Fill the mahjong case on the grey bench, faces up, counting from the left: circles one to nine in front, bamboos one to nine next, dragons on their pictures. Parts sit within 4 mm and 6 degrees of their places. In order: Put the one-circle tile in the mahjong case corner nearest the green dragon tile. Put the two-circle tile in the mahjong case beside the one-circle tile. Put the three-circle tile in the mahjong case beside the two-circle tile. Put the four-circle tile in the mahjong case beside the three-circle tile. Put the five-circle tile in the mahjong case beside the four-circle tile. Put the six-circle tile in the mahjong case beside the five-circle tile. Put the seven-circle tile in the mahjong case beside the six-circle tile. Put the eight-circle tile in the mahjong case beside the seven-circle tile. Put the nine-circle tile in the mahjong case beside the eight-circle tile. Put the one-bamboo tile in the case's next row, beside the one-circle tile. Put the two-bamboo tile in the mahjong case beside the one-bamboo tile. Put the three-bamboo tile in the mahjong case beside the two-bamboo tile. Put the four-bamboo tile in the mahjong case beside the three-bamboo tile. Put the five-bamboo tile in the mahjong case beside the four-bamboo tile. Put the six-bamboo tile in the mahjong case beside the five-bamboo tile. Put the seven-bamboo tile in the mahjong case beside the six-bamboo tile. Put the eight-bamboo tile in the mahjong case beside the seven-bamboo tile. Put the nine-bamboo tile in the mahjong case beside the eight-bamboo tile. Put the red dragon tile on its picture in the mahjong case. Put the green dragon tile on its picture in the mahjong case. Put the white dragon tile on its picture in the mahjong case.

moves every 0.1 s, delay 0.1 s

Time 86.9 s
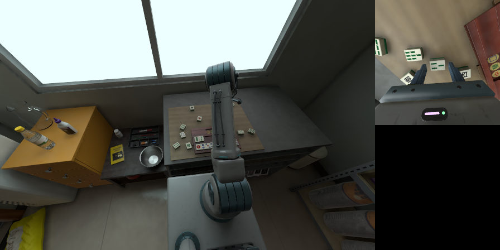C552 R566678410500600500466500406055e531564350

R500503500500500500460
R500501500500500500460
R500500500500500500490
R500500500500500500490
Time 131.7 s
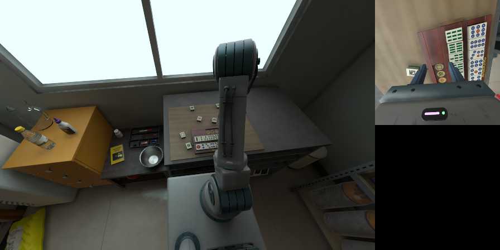C552 R557670377500600500497500400056e529541330

R441502542500513501500
R447506538500512500500
R455508533500510500500
R467509523501507500500
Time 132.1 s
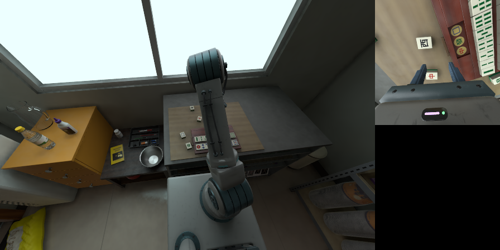C552 R534671394500600499479499402056e512549335

R480507515501504501500
R492504507
R497501503500501500500
hold
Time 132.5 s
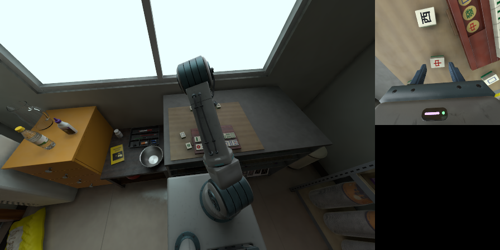C552 R524674401500600500473500404056e507555338

hold
hold
R502507499
R502513498
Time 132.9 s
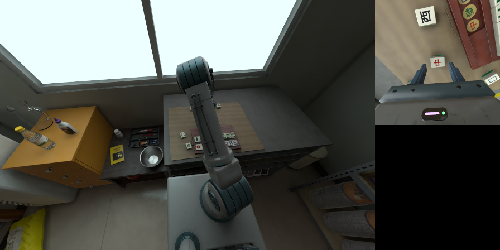C552 R524674401500600500472500404056e506555338

R501516499
R500512500500500500493
R500507500
R501503500500500500460
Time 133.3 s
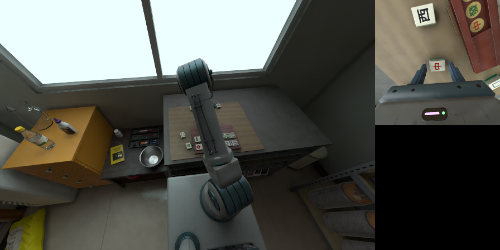C552 R524679401500600500472500404049e506558340

R501501500500500500460
R500501500500500500490
R500501500500500500490
R500498500500500500490
R500487499
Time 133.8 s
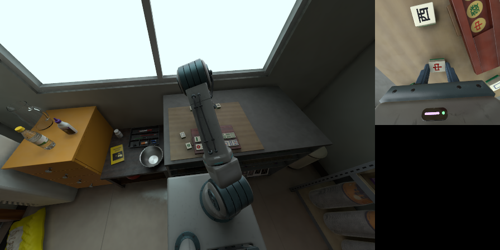C552 R524680401500600500472500404039e506558341

R501475498
R506472489500496500500
R512479477500491500500
R520486461500484500500
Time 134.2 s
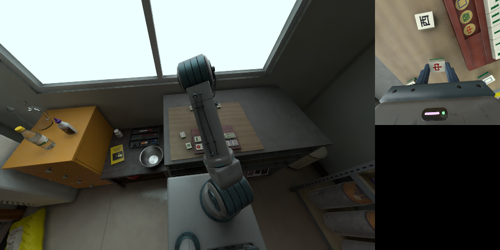C552 R526672398500600500475500403039e507553337

R526490450500479500500
R527498448500479500500
R523506455500482500500
R516509468499487500500
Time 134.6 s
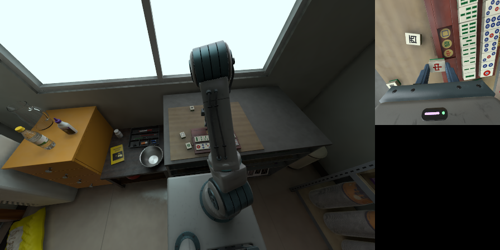C552 R535669380500600501502501400039e515541328

R510507480499491500500
R505506491
R502505497
R500503500
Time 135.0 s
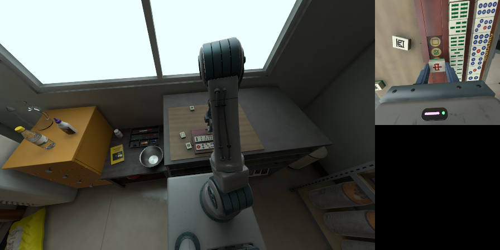C552 R539672372500600500512500401039e521539326

R500501500
hold
hold
R499505500
R497511500
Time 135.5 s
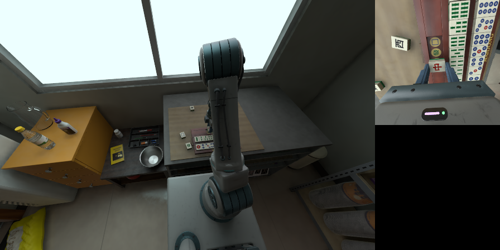C552 R539673372500600500512500401039e521539327

R497513500
R498510501
R499508500
R498507500
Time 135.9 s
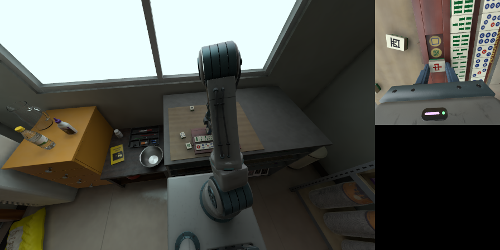C552 R538677372500600500512500401039e521542329

R499504500
hold
hold
R500501500500500500510
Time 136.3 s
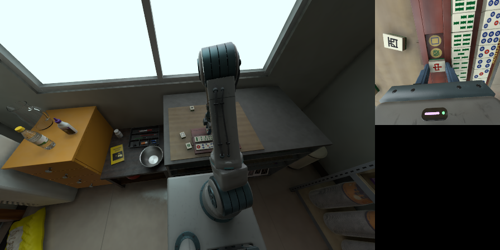C552 R538679372500600500512500401039e521543331

R500501500500500500507
hold
hold
R500494499
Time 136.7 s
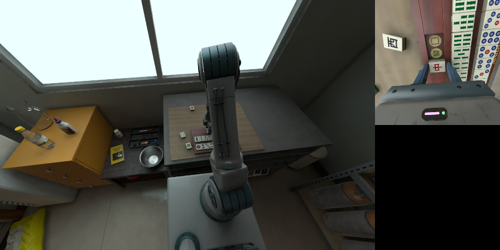C552 R538679372500600500512500401046e521543331

R500484499
R495477496500499500504
R487478489500498500500
R474485479500495500503
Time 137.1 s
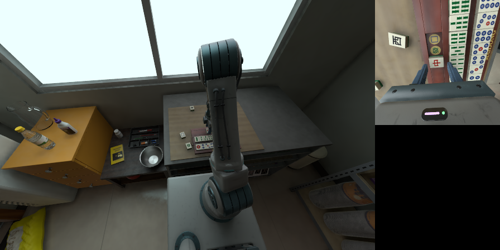C552 R536673371500600500513500401050e520540327

R461493468500493500500
R452499462500492500503
R449502459500492500500
R453505461500492500500
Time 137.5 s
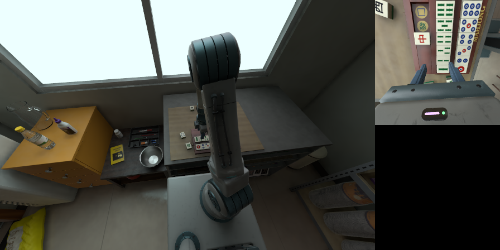C552 R520670359500600500522500402056e514534317

R459508466500493500500
R468509474499495500500
R478508482499496500500
R488505490
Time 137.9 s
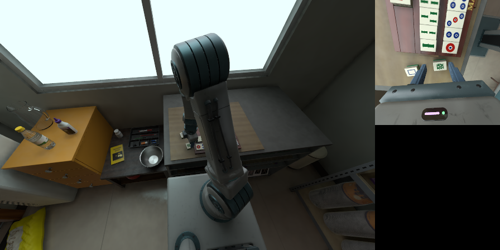C552 R505673346500600500531500405056e507533310

R495503496
R499501499
hold
hold
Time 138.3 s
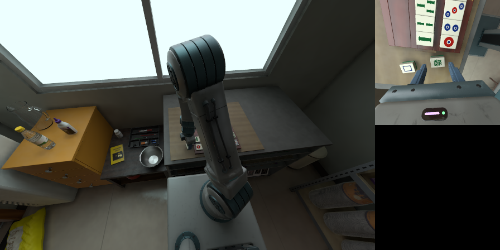C552 R503674345500600500532500405056e505533310

R501507500
R501514499
R501516500
R500512500500500500493
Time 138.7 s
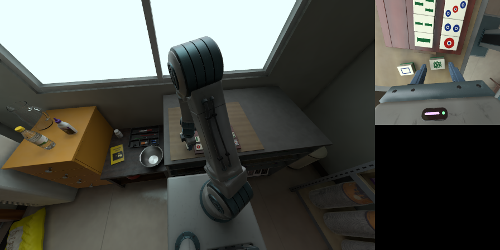C552 R503678344500600500532500405056e505535313

R500507500
R500504500
hold
hold
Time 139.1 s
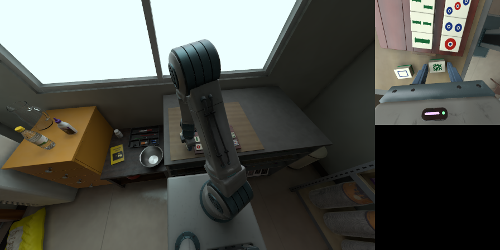C552 R503680344500600500532500405049e504537316

hold
R500500500500500500460
R500500500500500500460
R500500500500500500461
hold
R500492499
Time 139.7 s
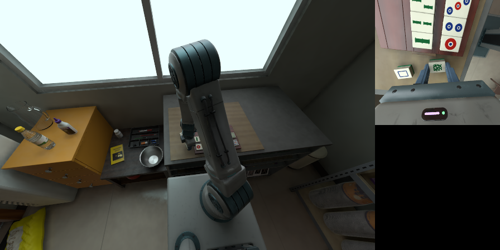C552 R503680344500600500532500405039e504537317

R500480499
R505472502
R513475508500501500500
R525482518500503500500
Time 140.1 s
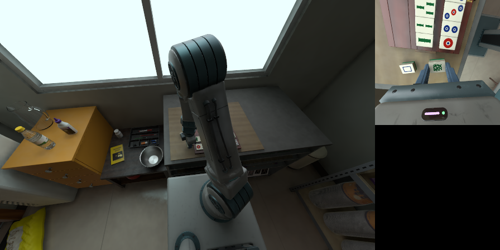C552 R504672345500600500532500405039e506533310

R537488527500505500500
R546492532500507500500
R549496533500507500500
R549499533500507500500
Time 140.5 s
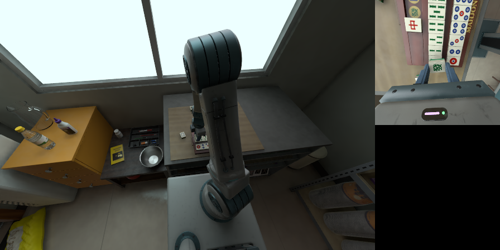C552 R519668355500600500525500403039e512532311

R548500533500507500500
R546503532501506500500
R540506528501505500500
R531509521500504499500
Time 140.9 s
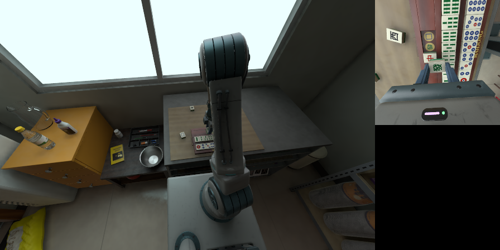C552 R538669368499600500516500401039e520535320

R521508514500503499500
R512506508
R505505504
R501504501
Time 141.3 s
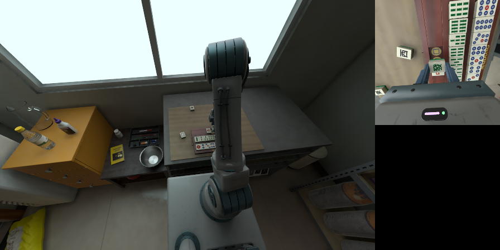C552 R546672373500600500513500401039e524539327

hold
hold
hold
hold
R498506500
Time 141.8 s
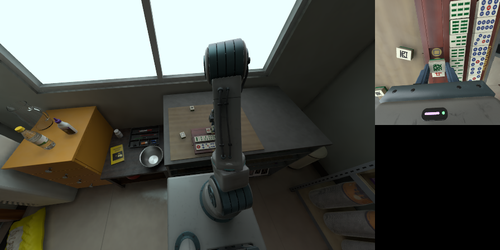C552 R546672373500600500513500401039e524540328

R497511500
R497513500
R498511500
R499509499
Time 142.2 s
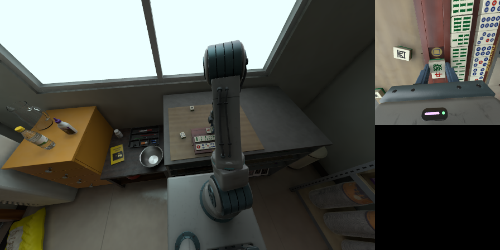C552 R545676373500600500513500401039e524542330

R498507499
R499504500
R499502500
hold
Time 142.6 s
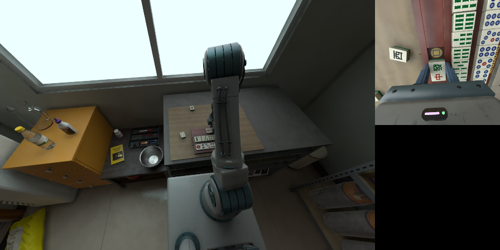C552 R545679373500600500513500401039e525544332

hold
hold
R499500500500500500510
R499500500500500500507
hold
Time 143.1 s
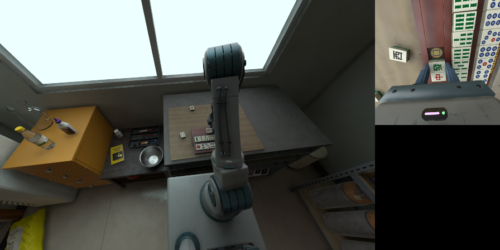C552 R545679373500600500513500401049e524544332

hold
R501494500
R500483499
R495477498500499500504
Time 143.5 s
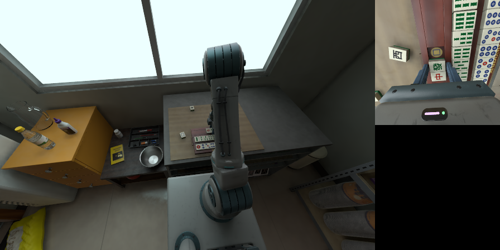C552 R545679373500600500513500401046e524543332

R485478497500498501500
R470485495500496500503
R455493492500494500500
R445498490500493500503
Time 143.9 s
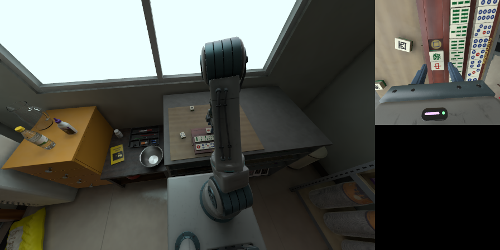C552 R539670372500600500515500401053e521538325

R442500490499492500500
R442501490499492500500
R442502490500492500500
R446504491500493500500
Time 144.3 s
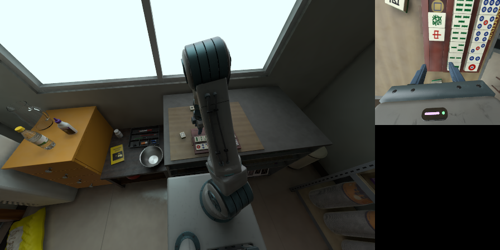C552 R516670369500600500526500403056e510537319

R453507492500493500500
R463509494500495500500
R475508496500496501500
R486505498
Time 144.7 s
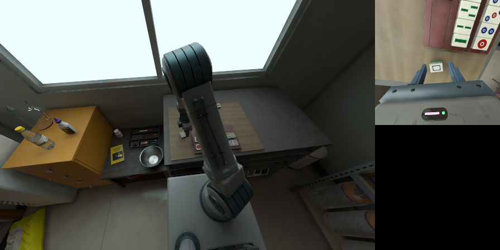C552 R497672365501600500534500406056e500539317

R495503499
hold
hold
hold
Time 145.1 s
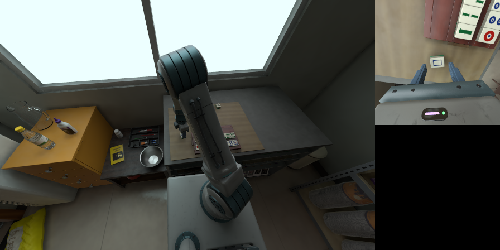C552 R493674365500600500536500407056e498540317

R500507500
R500515501
R501517501
R501513501500500500493
R500506500
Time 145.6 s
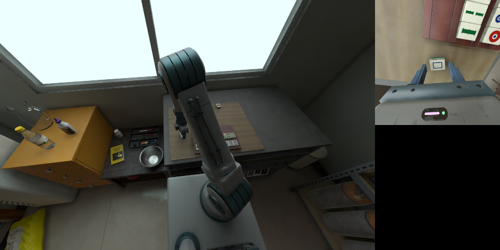C552 R494679365500600500536500407056e498543320

R500503500500500500460
R500501500500500500460
R500501500500500500490
R500501500500500500490
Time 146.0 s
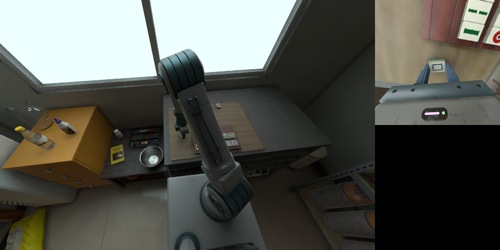C552 R493680365500600500536500407039e497544322

R500499500500500500490
R500487499
R502475500
R512472501500502500500
R526479504500503500500
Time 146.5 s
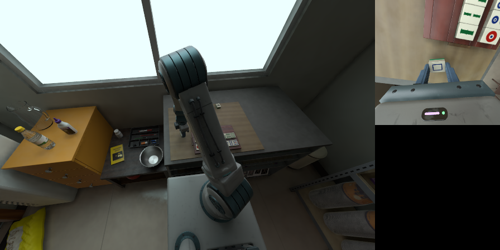C552 R494674365500600500536500407039e498541318

R545486508500505500500
R560489510500507500500
R567494510500508500500
R568498511500508500500
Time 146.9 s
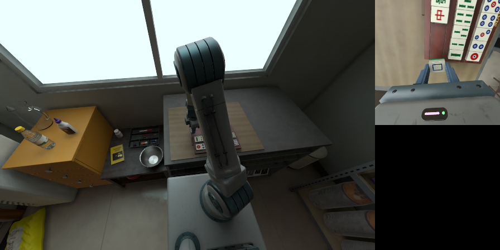C552 R513668368499600500529500404039e507537317

R568500511500508499500
R567501511500508499500
R560504510500507500500
R551508509500506500500
